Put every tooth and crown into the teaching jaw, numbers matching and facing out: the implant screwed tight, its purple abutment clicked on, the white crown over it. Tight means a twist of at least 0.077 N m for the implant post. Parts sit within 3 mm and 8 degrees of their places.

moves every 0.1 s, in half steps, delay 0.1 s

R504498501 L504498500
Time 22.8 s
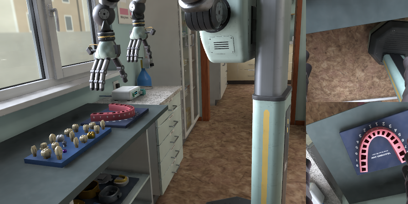C514 R484525580501600500444501417126t500425645i523574647m500574647r477574647e543445624 L460538488501600501556499583126t500576645i523426647m500426647r477426647e503430436

Ri500503499r500503499
Ri500511495r500511495 L502498502
Ri500517491r500517491
Ri500521487r500521487
Ri500517489r500517489
Ri500511492r500511492
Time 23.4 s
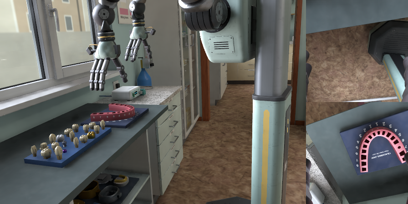C514 R484525580501600500444501417126t500425645i523593637m500574647r477593637e543445624 L460538488501600501556499583126t500576645i523426647m500426647r477426647e503430437

Ri500507494r500507494
hold
hold
B500501503
B502504509
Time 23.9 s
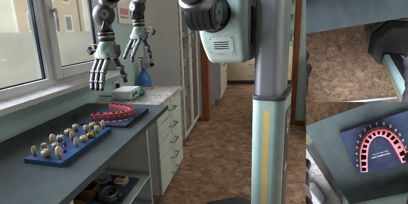C514 R484525580501600500445501417126t500424645i523602629m500574647r477602629e543445624 L460538488501600501556499583126t500576645i523426647m500426647r477426647e503430436

B503508518
R500500496 B504513528
B506517537
B507520546
B508524554
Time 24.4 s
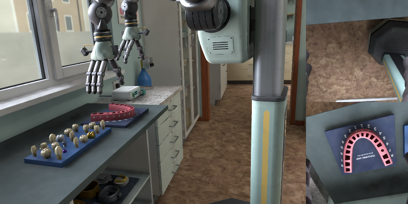C514 R474525565501600500453501412126t500424645i523602629m500574647r477602629e530446616 L459538471501600501547499588126t500576645i523426647m500426647r477426647e506430426

B508527560
B509529566
B510532572
B510533575
B511536580
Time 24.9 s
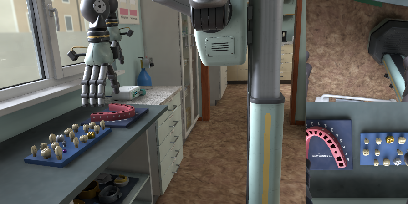C514 R457525524501600500476501403126t500424645i523602629m500574647r477602629e501445589 L465538430500600501525499597126t500576645i523426647m500426647r477426647e521430399

L504498500 B511536580
B511536580
B510535580
B510535580
B510534576
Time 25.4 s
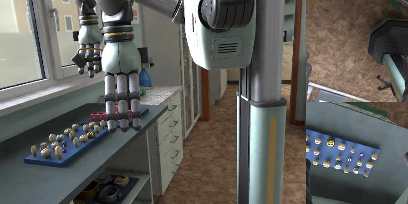C514 R450525469501600501506501400126t500424645i523602629m500574647r477602629e472445544 L487538381500600501494499600126t500576645i523426647m500426647r477426647e549430369

B510533574
B510531570
B509528563
B508525557
B507521549
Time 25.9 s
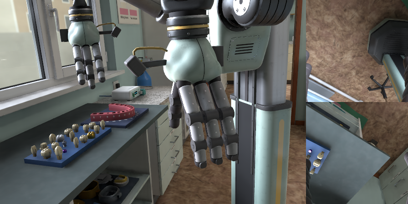C514 R457525422501600501532501405126t500424645i523602629m500574647r477602629e459445499 L515539347500600501469499595126t500576645i523426647m500426647r477426647e580430351

B506518541
B505514532
B504510524
B502506513
hold
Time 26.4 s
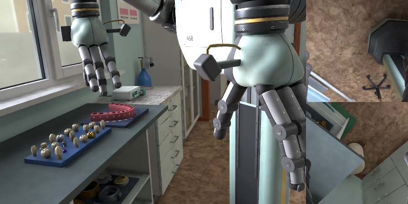C514 R465525401500600501543501410126t500424645i523602629m500574647r477602629e457445475 L533539333500600501457499590126t500576645i523426647m500426647r477426647e598430345

hold
hold
hold
hold
hold
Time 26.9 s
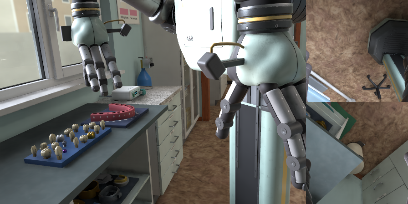C514 R466525400500600501544501410126t500424645i523602629m500574647r477602629e458445473 L533538333500600501457499590126t500576645i523426647m500426647r477426647e599430344

R500492504e502494498 L502492502e496494499
R500476504e502480498 L500476504e496480499
R500460504e502466498 L501458506e496464499
R502450504e503456496 L500448504e498456500
R502448504e504456498 L502448504e498456502
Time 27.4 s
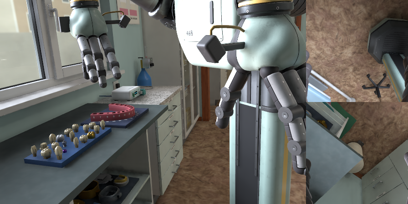C514 R465519400500600501544501410126t500424645i523602629m500574647r477602629e458441473 L533532333500600501457499590126t500576645i523426647m500426647r477426647e600426344

R502454504e503460496 L502454502e496460500
R500464502e500464496 L502464502e493464495
R500480502e498474496 L500480502e491472491
Le493488493
hold
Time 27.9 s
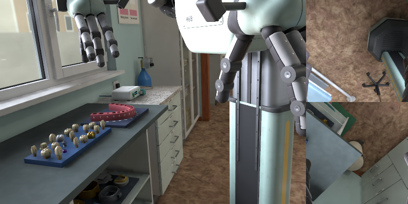C514 R466510400500600501544501410126t500424645i523602629m500574647r477602629e458430473 L533523333500600501457499590126t500576645i523426647m500426647r477426647e599415344

hold
hold
R501498506
R498500514
R493504523500502500500e494492517
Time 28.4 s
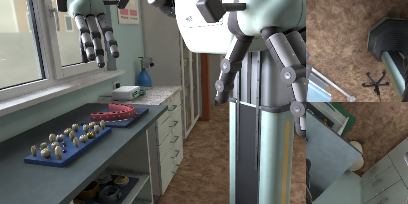C514 R465510401500600501544501410126t500424645i523602629m500574647r477602629e458430473 L533523333500600501457499590126t500576645i523426647m500426647r477426647e599415344

R485508538500506500500e492480533
R480510553498510500500e492472547
R474516568498512500500e492468562
R468520583500516500500e491468572
R462524596500522500500e480486581
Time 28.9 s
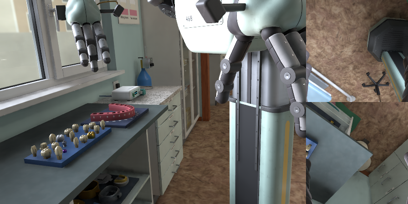C514 R460514413500600501536501407126t500424645i523602629m500574647r477602629e455425484 L533523333500600501457499590126t500576645i523426647m500426647r477426647e599415344

R459528604500526498500e469508593
R457530604500528498500e469520595 L500498504
R457530606500530500500e475522594
R457530606500532502500
R459530606500532502500
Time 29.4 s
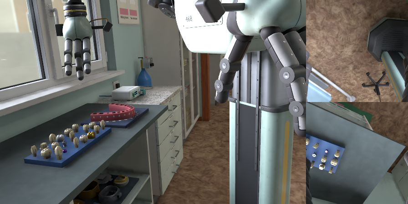C514 R448522441500600500511500401126t500424645i523602629m500574647r477602629e449426510 L533523333500600501457499590126t500576645i523426647m500426647r477426647e599415344

R457532606500532500500
R455534608500532500500e499530593
R457536606500530500500e507530588
R458536602500526500500e510534583
R464536595500522502500e511536573
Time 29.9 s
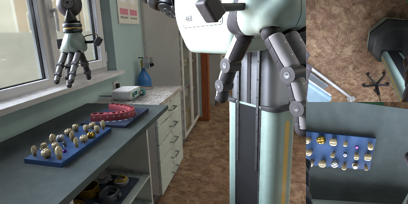C514 R436531469501600500482500402126t500424645i523602629m500574647r477602629e447434536 L533523333500600501457499590126t500576645i523426647m500426647r477426647e599415344

R466534583500520502500e512532561
R472534568502516500500
R480530553502510500500
R488524534500506502500
R494520519500504502500
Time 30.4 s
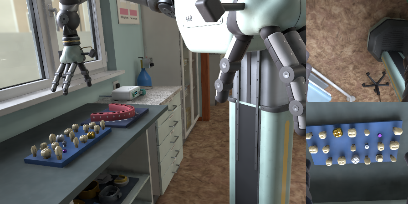C514 R428541488501600500468500405126t500424645i523602629m500574647r477602629e451443553 L533523333500600501457499590126t500576645i523426647m500426647r477426647e599415344

R499510510
R500502504
hold
R502498500
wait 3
R502496502
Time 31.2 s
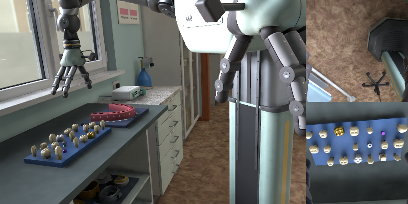C514 R428543489500600500467500406126t500424645i523602629m500574647r477602629e451445554 L533523333500600501457499590126t500576645i523426647m500426647r477426647e599415344

hold
hold
hold
R498506500500496500500t500503500m500497500
R492514499500488500500t500507500m500493500
R484526498500478500500t500510500m500491500
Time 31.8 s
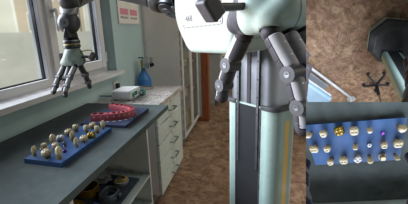C514 R427543489500600500468500405126t500425645i523602629m500573647r477602629e451445554 L533523333500600501457499590126t500576645i523426647m500426647r477426647e599415344

R477534497500466500500t500511500m500490500
R475538495500456500500t500509500m500490500
R473540495500448502500t500508500m500489500e484526482
R473540497500444502500t500506499m500489499e484534486
R476540499500442500500t500506499m500489499e486528486 L502498502
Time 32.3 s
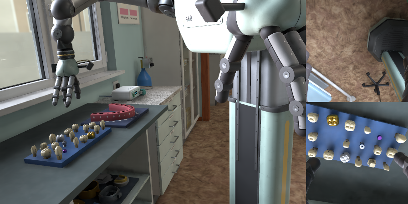C514 R421552488500600500502500400100t500439646i523602629m500557647r477602629e447449550 L533523333500600501457499590126t500576645i523426647m500426647r477426647e599415344

R477538497500442500500t500506500m500489500e488528487
R479536497500444502500t500507500m500489500e488528483
R479536497500444502500t500508500m500489500
R479538497498442500500t500509500m500489500e490528485
R482544498500444500500t500509499m500488500e490530485
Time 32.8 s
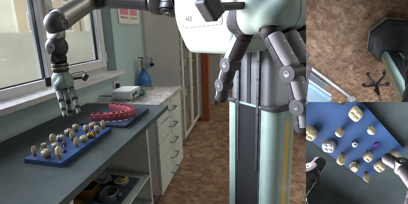C514 R415563486500600500553500415075t500448645i523602629m500541646r477602629e444456545 L533523333500600501457499590126t500576645i523426647m500426647r477426647e599415344

R482546498500446502500t500509499m500488500
R483544496500450502500t500509500m500488500
R488542498500458500500t500509500m500490500e490532485
R492534499500472500500t500510500m500495500 Le495498495
R496524502500484500500t500511500m500496500
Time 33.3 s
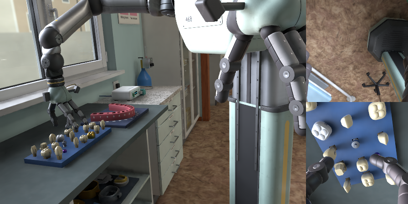C514 R410575485500600500586500449046t500460645i523602629m500524647r477602629e441464540 L533523333500600501457499590126t500576645i523426647m500426647r477426647e599415344

R500512502498492502500t500512500
Rt500512500
R504498503500500500500t500503500i500500501m500494499r500500501
Rt500511497i500497502m500481493r500497502
R500500500t500502500i500500501m500501500r500500501
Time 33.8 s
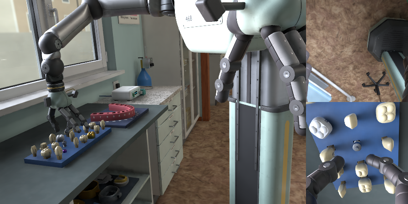C514 R409579485500600500590500456027t500474645i523603629m500519646r477603629e441467540 L533523333500600501457499590126t500576645i523426647m500426647r477426647e599415344

R500506500m500503501
R502514502t500501501m500510503
R504526501
R502534502
R500536502
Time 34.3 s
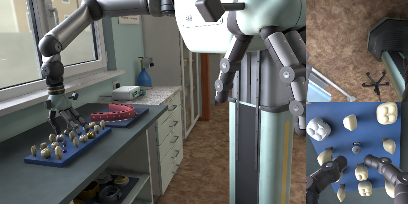C514 R409582485500600500590500456023t500478645i523602629m500518646r477602629e441469539 L533523333500600501457499590126t500576645i523426647m500426647r477426647e599415344

R502534502
R502524500
R502516502
hold
R502502502
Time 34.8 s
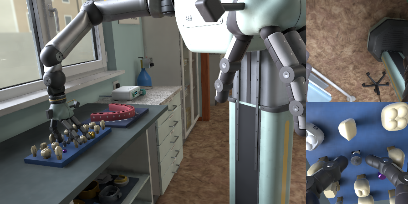C514 R409590485500600500590500456023t500479645i523602629m500519646r477602629e440473537 L533523333500600501457499590126t500576645i523426647m500426647r477426647e599415344

hold
hold
R500498500
R500498498
hold
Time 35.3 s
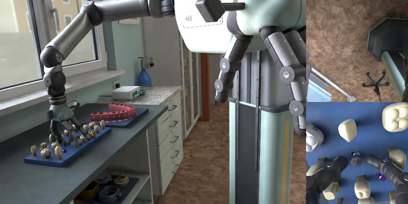C514 R409590485500600500590500456023t500479645i523602629m500519646r477602629e440473537 L533523333500600501457499590126t500576645i523426647m500426647r477426647e599415344

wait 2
Rt500503500m500498500
Rt500504500m500496500
Rt500504500
Rt500504500m500496500
Rt500504500m500496500
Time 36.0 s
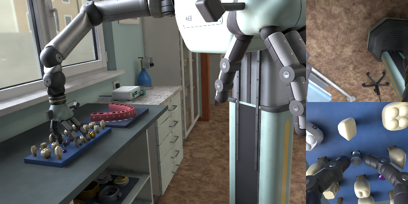C514 R409590485500600500590500456016t500482645i523602629m500516646r477602629e440473537 L533523333500600501457499590126t500576645i523426647m500426647r477426647e599415344

Rt500503499i500499501m500496499r500499501
Rt500505498i500495504m500492497r500495504
Rt500507497i500494505m500488495r500494505
R502492502i500494505r500494505e497492494
R502480502t500507498i500494505r500494505
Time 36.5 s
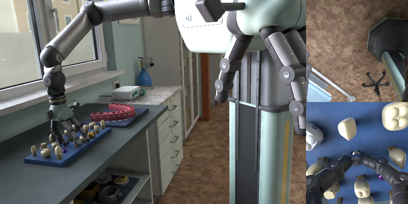C514 R409590485500600500590500456011t500484644i523598633m500514646r477598633e440473537 L533523333500600501457499590126t500576645i523426647m500426647r477426647e599415344

R500462500i500494505m500489496r500494505
R502446500i500493505r500493505
R508436515502490500500t500507497i500494504r500494504
R517434540502474500500
R526446565500458500500i500497502r500497502
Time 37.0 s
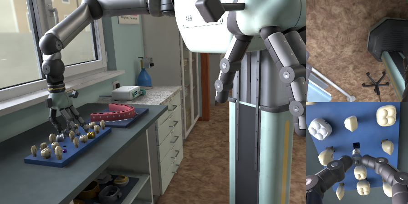C514 R410578487500600500592500462011t500485644i523589640m500514646r477589640e441467540 L533523333500600501457499590126t500576645i523426647m500426647r477426647e599415344

R532468583500446500500i500496502r500496502e536490582
R535486590500440500500e543510585
R533496587500438498500e547518583
R532500581502436498500i500497501r500497501
R531500575502438500500i500496502r500496502
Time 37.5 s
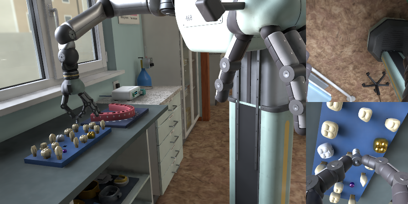C514 R418572509500600500599500513011t500485644i523584642m500514646r477584642e452465563 L533523334500600501457499590126t500576645i523426647m500426647r477426647e599415344

R531498573500438500500
R531498575500438500500i500496502r500496502
R530498575502436500500
R530498575502436500500
R532500577500438500500
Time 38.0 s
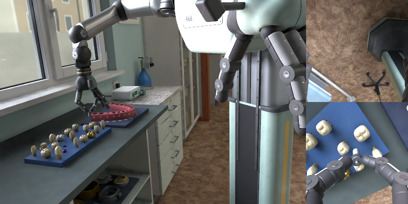C514 R426572529500600500575500566011t500485644i523579645m500514646r477579645e466468579 L533523333500600501457499590126t500576645i523426647m500426647r477426647e599415344

R532500579500438500500
R534500582500438500500
R535500584502442500500
R534502580502450500500e567512534
R529504569500462500500
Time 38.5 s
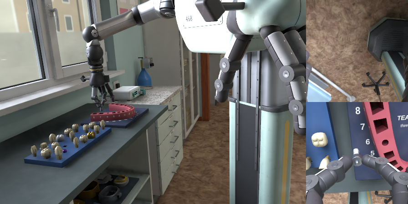C514 R434572550500600500529500596011t500485644i523579645m500514646r477579645e486474592 L533523333500600501457499590126t500576645i523426647m500426647r477426647e599415344

R523506552500474500500
R514506532500484502500
R508506519502492502500
R505502507502496500500
hold
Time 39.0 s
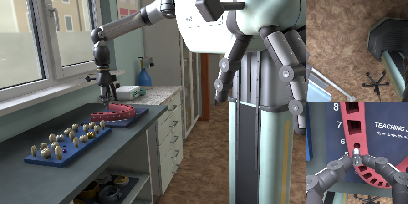C514 R439574561500600500512500599011t500485644i523579645m500514646r477579645e497475596 L533523333500600501457499590126t500576645i523426647m500426647r477426647e599415344

R502498500
hold
R502500500500496500500
R500504500502486500500
R500506500502478502500
R500504500504472501500
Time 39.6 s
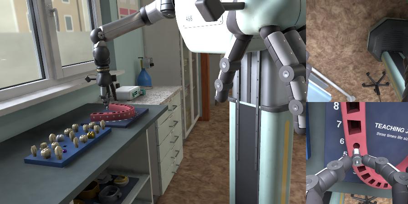C514 R438575561500600501506499600011t500485644i523579645m500514646r477579645e496475596 L533523333500600501457499590126t500576645i523426647m500426647r477426647e599415344

R502504500504470501500
R500504500504468501500
R502506502502470502500
R502506500502470502500
R502508500502476502500
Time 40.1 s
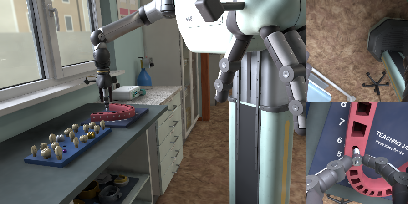C514 R438576561498600504479496598011t500485644i523579645m500514646r477579645e495474596 L533523333500600501457499590126t500576645i523426647m500426647r477426647e599415344

R502510500
R502510502
R502510500
R502510500
R502510502
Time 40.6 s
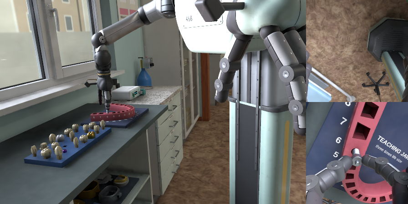C514 R438579561497600504469495595011t500485644i523579645m500514646r477579645e494474596 L533523333500600501457499590126t500576645i523426647m500426647r477426647e599415344

R502510500
R502510500
R502508502
hold
hold
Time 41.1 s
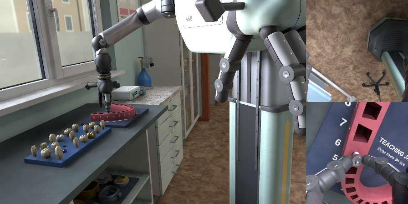C514 R438582561497600504469495595011t500485644i523579645m500513646r477579645e493474595 L533523333500600501457499590126t500576645i523426647m500426647r477426647e599415344

R500500502500502500500
R500500500500520502500
R500500500500544502500
R502498500499572504500
R502498502497594506500
